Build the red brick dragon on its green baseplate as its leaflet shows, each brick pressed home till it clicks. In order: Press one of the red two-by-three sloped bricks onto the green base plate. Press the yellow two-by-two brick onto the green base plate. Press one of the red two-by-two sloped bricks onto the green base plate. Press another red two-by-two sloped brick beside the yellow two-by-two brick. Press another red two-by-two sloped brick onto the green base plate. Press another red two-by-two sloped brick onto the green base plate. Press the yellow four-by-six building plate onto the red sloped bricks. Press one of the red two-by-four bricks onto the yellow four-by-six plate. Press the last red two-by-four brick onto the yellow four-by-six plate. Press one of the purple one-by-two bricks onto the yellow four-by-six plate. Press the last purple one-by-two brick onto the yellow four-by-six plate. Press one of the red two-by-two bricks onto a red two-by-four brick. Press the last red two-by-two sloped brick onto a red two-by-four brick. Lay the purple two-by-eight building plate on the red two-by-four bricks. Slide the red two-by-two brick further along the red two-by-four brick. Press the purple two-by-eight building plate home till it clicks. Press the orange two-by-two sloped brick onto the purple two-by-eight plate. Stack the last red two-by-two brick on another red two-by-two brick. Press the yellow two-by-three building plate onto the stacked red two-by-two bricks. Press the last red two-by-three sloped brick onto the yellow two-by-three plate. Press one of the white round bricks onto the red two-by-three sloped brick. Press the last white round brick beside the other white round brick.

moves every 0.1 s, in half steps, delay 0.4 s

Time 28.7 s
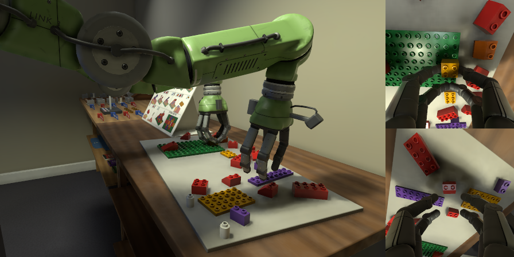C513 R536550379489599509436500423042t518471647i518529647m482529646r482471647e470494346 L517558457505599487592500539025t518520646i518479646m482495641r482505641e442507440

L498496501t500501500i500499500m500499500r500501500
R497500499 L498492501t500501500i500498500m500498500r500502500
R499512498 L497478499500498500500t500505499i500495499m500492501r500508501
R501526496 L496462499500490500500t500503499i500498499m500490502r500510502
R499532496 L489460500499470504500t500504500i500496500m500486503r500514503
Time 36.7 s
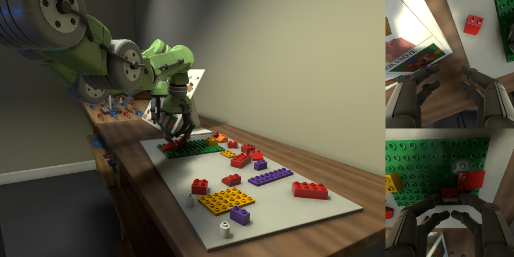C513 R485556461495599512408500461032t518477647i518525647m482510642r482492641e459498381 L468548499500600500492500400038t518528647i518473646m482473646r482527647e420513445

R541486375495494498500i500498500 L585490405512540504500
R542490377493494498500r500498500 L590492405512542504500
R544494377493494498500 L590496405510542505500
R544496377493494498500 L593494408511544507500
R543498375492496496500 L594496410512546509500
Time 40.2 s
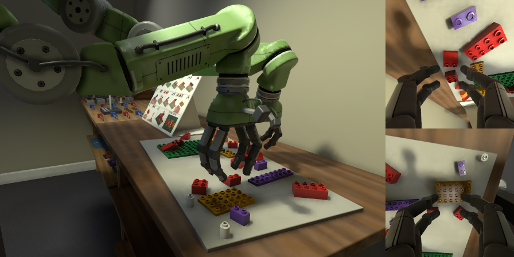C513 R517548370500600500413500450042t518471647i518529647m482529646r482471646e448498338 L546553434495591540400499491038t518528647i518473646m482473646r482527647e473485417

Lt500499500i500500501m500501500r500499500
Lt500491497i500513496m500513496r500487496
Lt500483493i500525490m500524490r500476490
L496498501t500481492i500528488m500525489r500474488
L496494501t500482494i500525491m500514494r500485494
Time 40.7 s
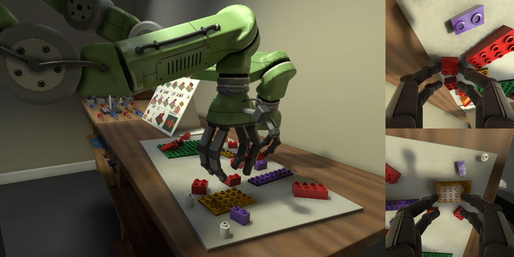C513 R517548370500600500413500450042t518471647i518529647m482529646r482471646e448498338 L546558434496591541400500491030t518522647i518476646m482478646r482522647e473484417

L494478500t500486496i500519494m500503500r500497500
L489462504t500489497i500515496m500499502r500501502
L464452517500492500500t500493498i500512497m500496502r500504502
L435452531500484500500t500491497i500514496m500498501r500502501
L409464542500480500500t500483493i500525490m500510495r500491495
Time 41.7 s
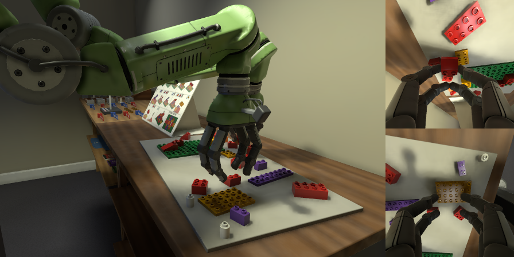C513 R517548370499600500413500450042t518471647i518529647m482529646r482471646e448498338 L532547440493592540402501481026t518520646i518478646m482494642r482506642e461496421

L447530525501486502500
L471532514
L489524504501498502500
L496514501
hold
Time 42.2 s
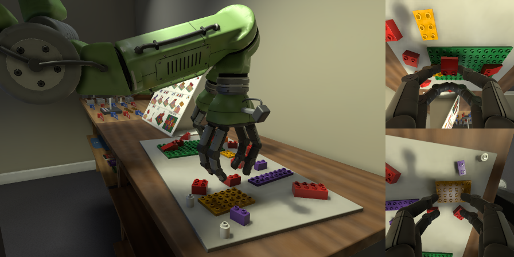C513 R517548370500600500413500450042t518471647i518529647m482529646r482471646e448498338 L508549451486592537407501463025t518519646i518478646m482494641r482505641e443506426

hold
hold
hold
hold
hold
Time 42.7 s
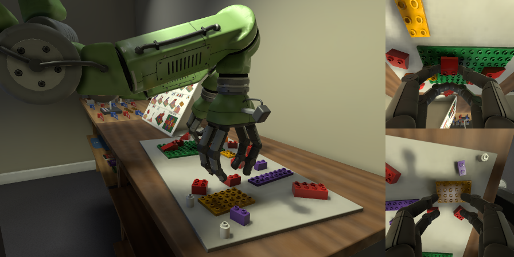C513 R517548370500600500413500450042t518471647i518529647m482529646r482471646e448498338 L506554453484591537408500461025t518519646i518478646m482494641r482505641e440509427

L499500498
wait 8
L497500499
L496500499500498500500
L494502500
hold
L496502501
L499502503
L497504503
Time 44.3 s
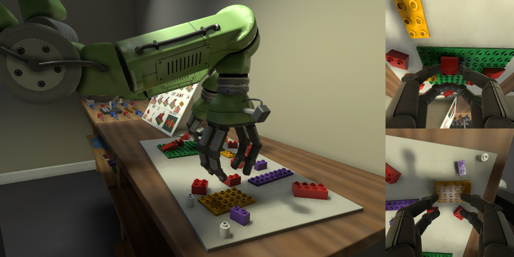C513 R517548370500600500413500450042t518471647i518529647m482529646r482471646e448498338 L506554452484591537408500461025t518519646i518478646m482494641r482505641e440509427

L497504503
L496506501
L497508499
L497514499
L497522497
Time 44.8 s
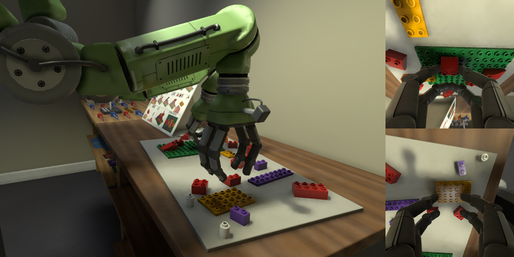C513 R517548370500600500413500450042t518471647i518529647m482529646r482471646e448498338 L505555453484591537408500460025t518519646i518478646m482494641r482505641e439510427

L495526498
L495528498
L495530498
L496528499
L496520499
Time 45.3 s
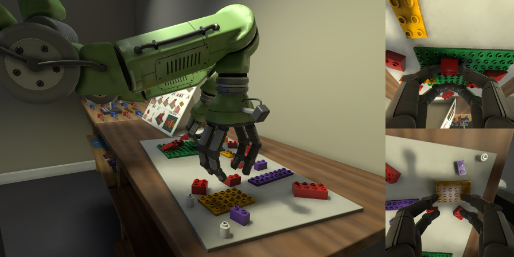C513 R517547370500600500413500450042t518471647i518529647m482529646r482471646e448498339 L505556453485591537408501460025t518519646i518479646m482494641r482505641e439510427

L496512501
L496506501
L496500501
hold
hold
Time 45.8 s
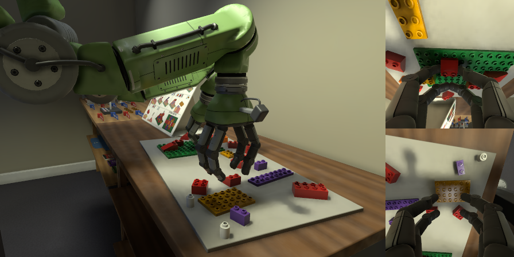C513 R517547370500600500413500450042t518471647i518529647m482529646r482471646e448499339 L505557452485592537408501460025t517519645i518478646m482494641r482505641e439510427

hold
R500494530 L497500499t500486495i500520493m500510495r500490495
R502490561 L497498499t500501500i500501500m500501500r500499500
R504494585499498498500 Li500499500m500499500r500501500
R505502594 L498498501t500501500i500499500m500499500r500501500
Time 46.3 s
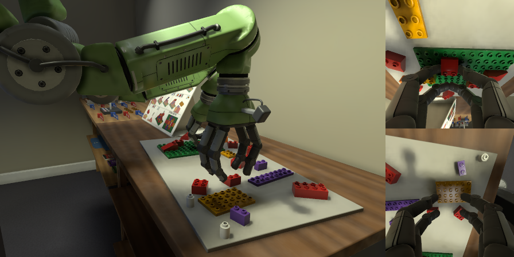C513 R517548370500600500413500450042t518471647i518529647m482529646r482471646e448498338 L505556453484592537408500460025t518519646i518478646m482494641r482505641e439510427

R504514577 Lt500501500i500499500m500499500r500502500
R503518550 L498494501t500502500i500498500m500498500r500502500
R500516523 L496476501t500508500i500493500m500487502r500514502
R498510507 L491458505499496498500t500503500i500498500m500489503r500512503
L474450528497482491500t500504500i500497500m500486503r500514503
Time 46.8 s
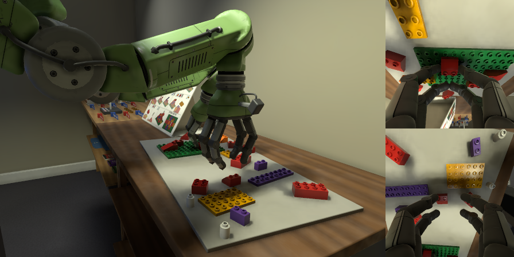C513 R518547385500600499414500449042t518471647i518529647m482529646r482471646e455498344 L505556453484591537408500460029t518522646i518476647m482492642r482507642e439510427

L453454554493466481500t501500500i500501500m500490502r500510502
L436464577490452476500m500493502
L427476587487444475500m500496501r500505501
L424486592486440477500m500498501
L424492592485438480500r500502501
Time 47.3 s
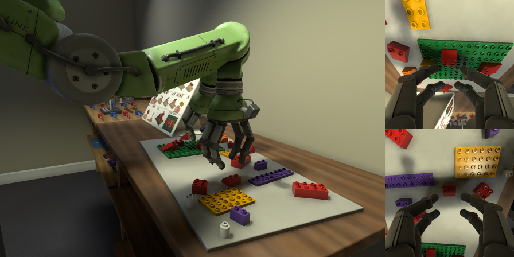C513 R519551392500600500414500449042t518471647i518529647m482529646r482471646e457500348 L503549455485592536410502456039t518527646i518472647m482481645r482519645e438508428

L424496592483438481500t499500500m500499500
L424502590483440483500m500499500
L429506582485444486500
L438512570486452490500
L455516552490464495500
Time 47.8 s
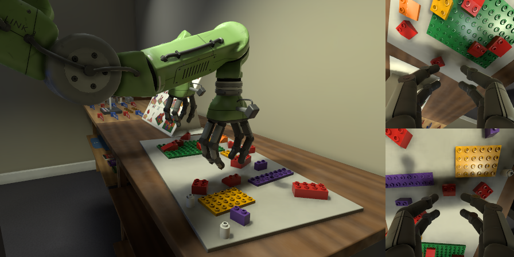C513 R519550392500600500414500449042t518471647i518529647m482529646r482471646e457500347 L486543477492598518444510418039t519528646i518473647m482474646r482527646e425511436

L470518536493476498500
L484512516497488499500
Le497488499
L499498498
hold
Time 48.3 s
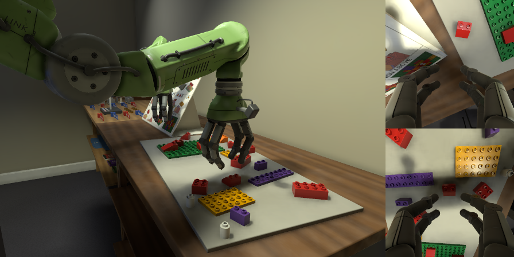C513 R519550392500600500414500449042t518471647i518529647m482529646r482471646e457500347 L470545495499600502485502401039t518528646i518473647m482473646r482528647e420512444

hold
hold
hold
R499500496
hold
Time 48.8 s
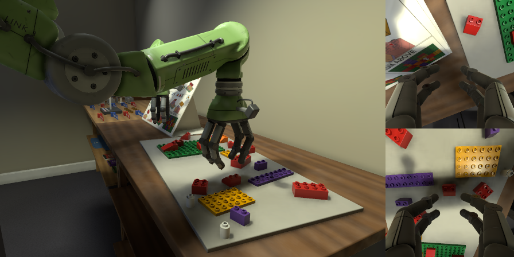C513 R519550392500600500414500449042t518471647i518529647m482529646r482471646e457500347 L468548499500600500493500400039t518528646i518473647m482473646r482528647e419512445

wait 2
R501512497
R501526496
R501534496500498500500
R499532498t500503500i500497500m500498500r500502500
R499524498t500505500i500495500m500495500r500504500
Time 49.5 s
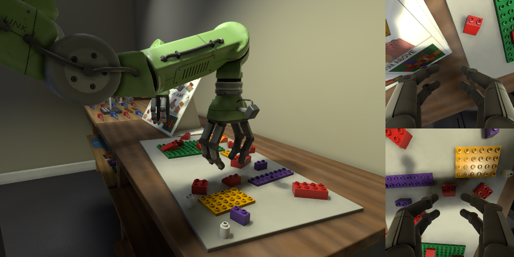C513 R519551392500600500414500449042t518471647i518529647m482529646r482471646e457500347 L468548499500600500493500400039t518528646i518473647m482473646r482528647e419512445

R499516498t500505500i500495500r500504500
Rt500505500i500495500m500495500r500504500
R499502498t500504500i500495500m500495500r500504500
Rr500504500
Rt500505499i500493498m500495499r500505499
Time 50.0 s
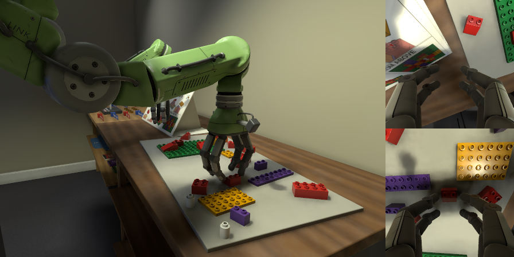C513 R519558392500600500414500448039t518473647i518528647m482528646r482472646e457503347 L468548499500600500492500400039t518528646i518473647m482473646r482528647e419512445

Rt500513495i500482493m500484494r500516494
R497494499t500518492i500474489m500478490r500522490
R499478503t500514494i500480492m500486494r500514494
R496460512t500510496i500484495m500499500r500501500
R486456545500502500500t500507498i500488496m500506503r500494503
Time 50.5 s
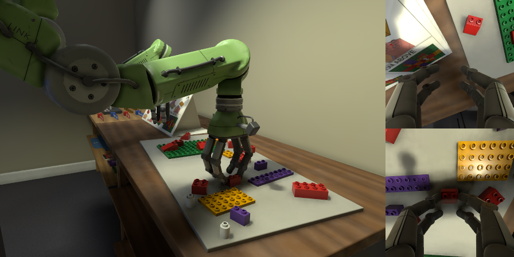C513 R519559392500600500414500448029t518478647i518523647m482520646r482478646e457503347 L468548499500600500492500400039t518528646i518473647m482473646r482528647e419512445

R476460583500506500500t500509497i500486495m500503502r500497502
R471470610500506500500t500517494i500475490m500491496r500509497
R468478619501506502500t500524489i500467483m500481489r500519490
R464486623503506501500t500525489i500466484
R464490623502506499500t500527488i500464482m500483490r500518490
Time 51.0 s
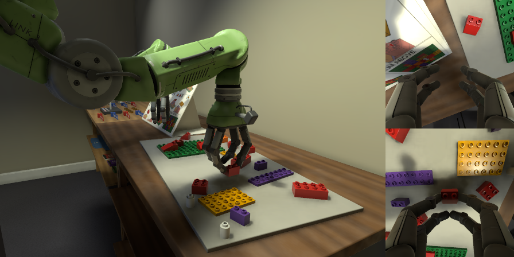C513 R518553396500600500414500449026t518479646i518522646m482508642r482491641e458501349 L468548499500600500492500400039t518528646i518473647m482473646r482528647e419512445

R464496623502506499500m500483491r500517491e510492545 Le497488499
R464498623502506499500e515474586
R467502624502506499500e515464590
R468506621503506501500
R471514610503506501500
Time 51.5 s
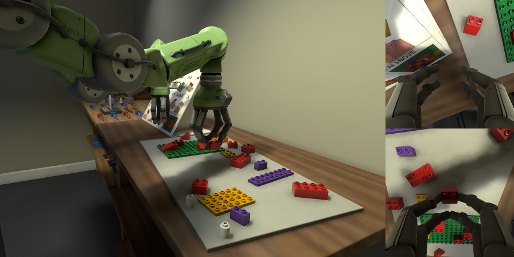C513 R510548427500600499411500454025t518480646i518521646m482505640r482494640e464497366 L468548499500600500492500400039t518528646i518473647m482473646r482528647e419512445

R475518593504506499500
R481524562504504499500
R488526534
R496522512
R501514502
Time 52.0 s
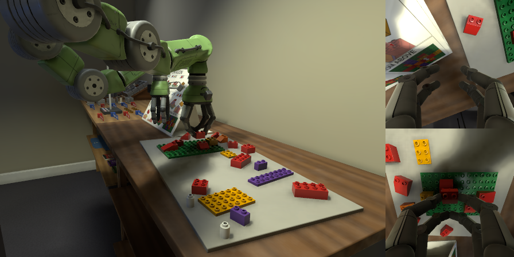C513 R502550458500600498409499459025t518480646i518521646m482504640r482494641e467487390 L468548499500600500492500400039t518528646i518473647m482473646r482528647e419511445

hold
hold
hold
hold
hold
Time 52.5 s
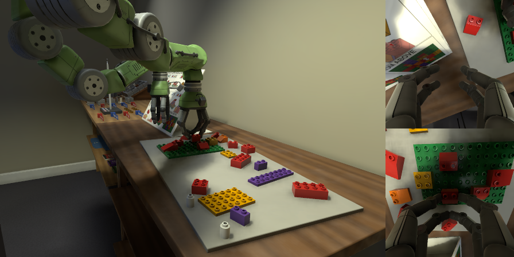C513 R499555468500600499408500460025t518480646i518521646m482504640r482494641e468483398 L468548499500600500492500400039t518528646i518473647m482473646r482528647e419511445

hold
R501498496
hold
R499496496
hold
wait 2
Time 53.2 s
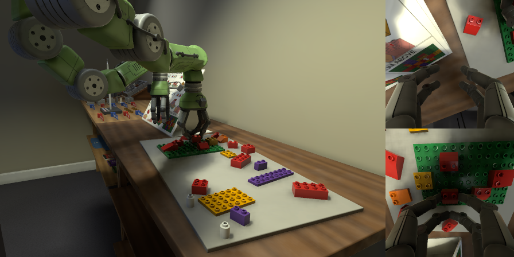C513 R500556468500600500408500460025t518480646i518521646m482504640r482494641e468483398 L468548499500600500493500400039t518528646i518473647m482473646r482528647e419511445

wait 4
R500502494
R501504491
R502504493
R499502498
R497502499
R497504499
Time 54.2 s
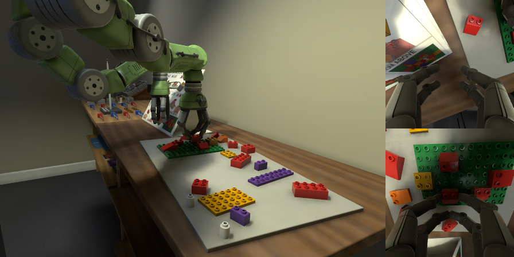C513 R499556467500600500408500460025t518480646i518521646m482504640r482494641e468484397 L468548499500600500492500400039t518528646i518473647m482473646r482528647e419511445

R499506496
R499508496
R496516495
R495526493
R493532492
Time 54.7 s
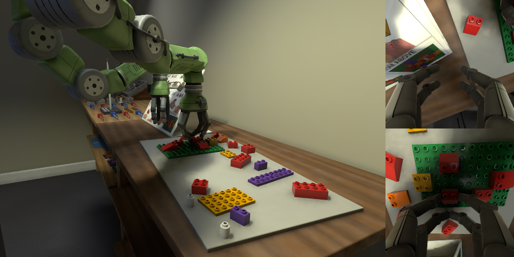C513 R500557467500600500408500460025t518480646i518521646m482504640r482494641e468484397 L468548499500600500492500400039t518528646i518473647m482473646r482528647e419511445

R492536490
R492536488
R492534488
R495526491
R497516492
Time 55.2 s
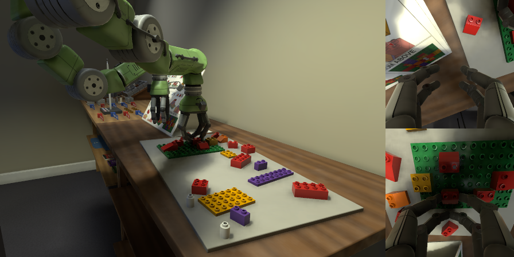C513 R500558467501600500408501460025t519481646i518521645m482504640r482494641e468484398 L468548498500600500493500400039t518528646i518473647m482473646r482528647e419511445

R497508492
R498502494
R498500494
hold
hold
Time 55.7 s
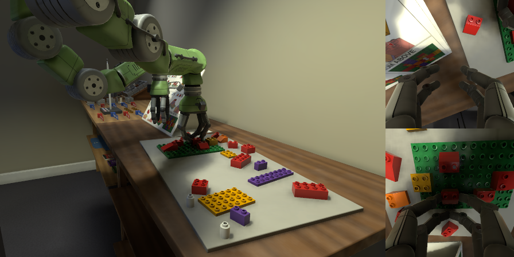C513 R500558467502600500408501460025t519481646i518521645m482504640r482494641e468484398 L468548499500600500492500400039t518528646i518473647m482473646r482528647e419511445

R498500494t500520492i500471488m500487493r500513493
R499498496t500507498i500490497m500495498r500505498
R499498496t500499500i500501500m500501500r500499500
R499496496t500499500m500501500r500499500
Rt500498500i500501500m500502500r500499500
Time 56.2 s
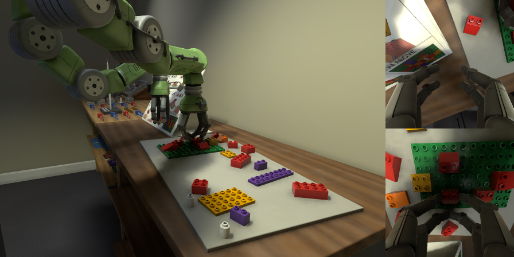C513 R500558467501600500408500460025t518481646i518521646m482504640r482494641e468484397 L468548499500600500492500400039t518528646i518473647m482473646r482528647e419511445

R499494496t500498500i500501500m500502500r500498500
R500476494500502500500t500495500i500505500m500508502r500492502
R501460485500506500500t500494500i500507500m500515504r500486503 L500498494501500502500
R509456452500518500500t500496500i500505500m500516504r500485504 L513494476502506506500
R515462416500532500500i500501500m500513503r500488503 L530490453505512513500
R519470392500544500500i500498500m500508502r500492502 L552488431505518521500
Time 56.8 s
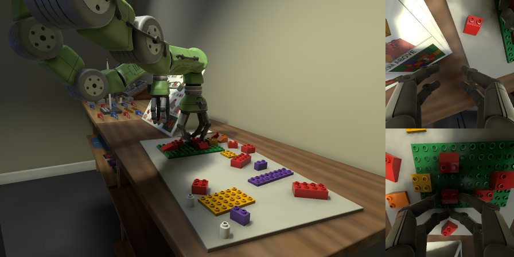C513 R500557467500600500408500460031t518477646i518524646m482507641r482492641e468485397 L468548499500600500492500400039t518528646i518473647m482473646r482528647e419511445

R522478382500550500500m500505501 L566492422505524528500
R525488379498550501500 L574496440505524528500
R524492379496550501500 L574502470504522524500
R524496379496550501500 L553508500502514516500
R524496379498552501500e494516458 L527514516500508506500e535484515
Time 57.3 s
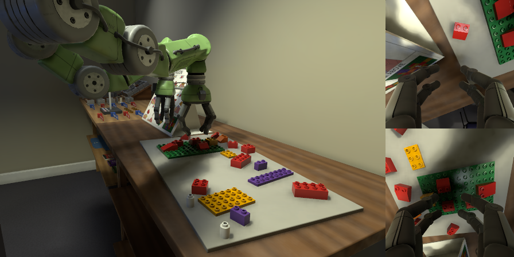C513 R502548453501600501402501480041t518472646i518529646m482525646r482475646e466492384 L473547491491600503485501401039t518528646i518473647m482473646r482528647e422508442

R522498380498552501500 L507512514500502500500
R521498378500550500500 L500506506
R522504376498550501500
R523504378498550501500
R525506379498552501500 L499500498
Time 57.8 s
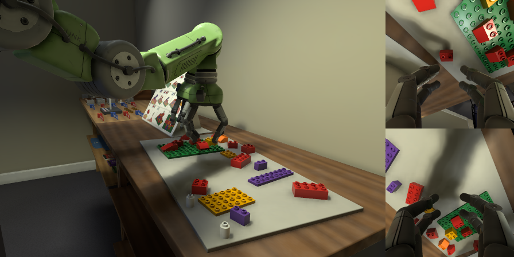C513 R509546422500600500403500525040t518472646i518528646m482527646r482473646e462501363 L488548485473596508469499405039t518528646i518473647m482473646r482528647e437500444

R524508381498550501500
R521510391496546501500
R517514403496540501500
R514516425497532499500
R509518448497522499500
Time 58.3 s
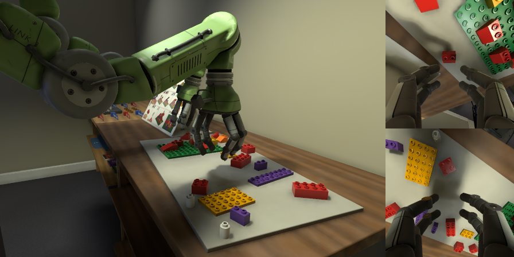C513 R514546391500600501424499565040t518472646i518528646m482527646r482473646e455505346 L488549486474596508469500405039t518528646i518473647m482473646r482528647e437500445

R503512473498512501500
R500506489
R499500498
hold
hold
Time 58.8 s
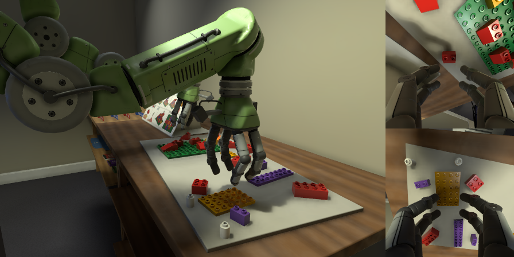C513 R519549369500600500448500585040t518472646i518528646m482527646r482473646e451508339 L488549486474596508469500405039t518528646i518473647m482473646r482528647e437500445

hold
hold
R498500501
hold
hold
hold
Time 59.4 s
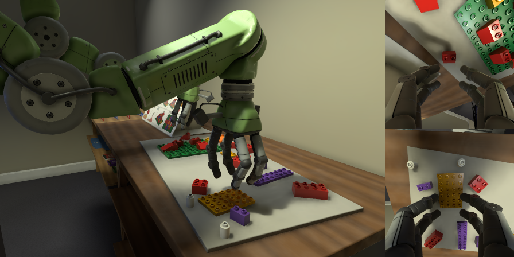C513 R519550368500600500450500586040t518472646i518528646m482527646r482473646e451508339 L488549486474596508469500405039t518528646i518473647m482473646r482528647e437500445

Rt500498501i500503501m500503501r500497501
Rt500487504i500514504m500514504r500486504
Rt500470504i500529504m500529504r500471504
Rt500463501i500535501m500535501r500465501
Rt500467496i500533496m500534496r500466496
Rt500482496i500521496m500521496r500479496
Rt500492497r500489497
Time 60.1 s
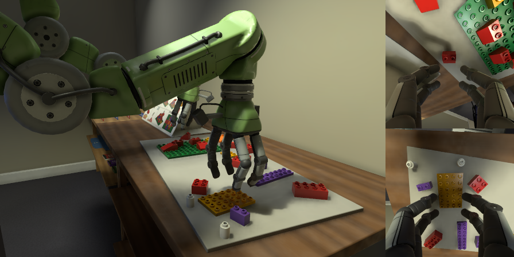C513 R519550368500600500450500586055t518464649i518535649m482535649r482465649e451508339 L488549486474596508469500405039t518528646i518473647m482473646r482528647e437500445

hold
hold
hold
Rt500510500i500494500m500495500r500506500 L502498499501522497500t500501500i500498500m500498500r500501500
Rt500513500i500489500m500489500r500511500 L504496499502544495500
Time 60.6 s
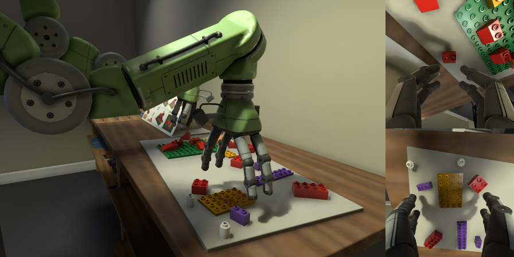C513 R519550368500600500450500586126t518427647i518574647m482573647r482427647e451508339 L488549486474596508469500405039t518528646i518473647m482473646r482528647e437500445

Rt500512500i500489500m500489500r500512500 L508496499504564492500
Rt500508500i500490500m500490500r500511500 L510496499506574494500r500501500
Rt500506500i500489500m500490500r500511500 L510498499509580497500
Rt500505500i500489500m500490500r500511500 L511500500512580498500
Rt500505500i500490500m500490500r500511500 L511502500515580501500
